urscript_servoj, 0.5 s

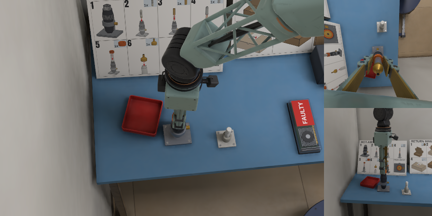R joints 30 41 106 0 33 -19, 681 -378 152, 0 0 -100, 19 98 0, 38. Torso joints 148. Camera 792 142 1362, -5 -41 -91, -99 10 1
servoj([0.5265, 0.7099, 1.8515, 0.0023, 0.5794, -0.3367])
rq_move(199)
set_torso([0.148])

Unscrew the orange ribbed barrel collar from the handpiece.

servoj([0.5245, 0.7101, 1.8477, -0.0004, 0.5852, -1.1299])
rq_move(255)
